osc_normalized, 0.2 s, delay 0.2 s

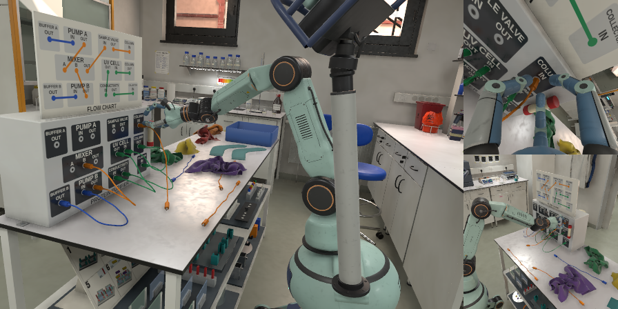R 657 -109 258, 97 8 -25, 16 -93 33, 32, tips 0 -24 146, 21 12 146, -21 12 146. Base. Camera 10 928 455, 27 -93 -25, -95 -29 8

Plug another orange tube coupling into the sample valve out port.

[-0.207, 0.002, 0.016, -0.061, 0.099, 0.287, 0.54, 0.000, 0.000, 0.000, 0.000, 0.000, 0.000, 0.000, 0.000, 0.000, 0.000, 0.000, 0.000]
